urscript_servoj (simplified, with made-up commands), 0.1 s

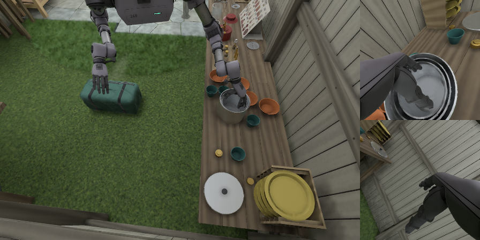R joints -55 14 138 -24 -18 16, 284 -303 1094, 52 -19 -83, 84 26 47, 96, tips 15 -12 123, 26 106 124, 5 106 125, -16 106 122, -40 102 103. L joints -14 32 104 11 -62 62, 409 459 958, 6 -23 -97, -70 -70 12, 87, tips 15 5 124, 25 -95 127, 5 -99 125, -15 -99 121, -39 -97 106. Torso joints 642. Base. Camera 1019 32 1867, -50 7 -86, 16 99 -2
right: servoj([-0.9574, 0.2490, 2.4137, -0.4214, -0.3167, 0.2819])
right: rq_move(0)
right: set_thumb([0.015, -0.012, 0.123])
right: set_index([0.026, 0.106, 0.124])
right: set_middle([0.005, 0.106, 0.125])
right: set_ring([-0.016, 0.106, 0.122])
right: set_little([-0.040, 0.102, 0.103])
left: servoj([-0.2431, 0.5578, 1.8117, 0.1969, -1.0873, 1.0817])
left: rq_move(24)
left: set_thumb([0.015, 0.005, 0.124])
left: set_index([0.025, -0.095, 0.127])
left: set_middle([0.005, -0.099, 0.125])
left: set_ring([-0.015, -0.099, 0.121])
left: set_little([-0.039, -0.097, 0.106])
set_torso([0.642])
set_base([0.000, 0.000, 0.0000])

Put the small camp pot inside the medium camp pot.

right: servoj([-0.9571, 0.2488, 2.4137, -0.4198, -0.3163, 0.2803])
right: set_index([0.026, 0.105, 0.124])
left: servoj([-0.2203, 0.4935, 1.7058, 0.1587, -1.0047, 1.0338])
left: rq_move(45)
left: set_thumb([0.015, -0.006, 0.126])
left: set_index([0.025, -0.098, 0.127])
left: set_middle([0.005, -0.096, 0.126])
left: set_ring([-0.016, -0.099, 0.121])
set_base([0.000, 0.000, 0.0003])
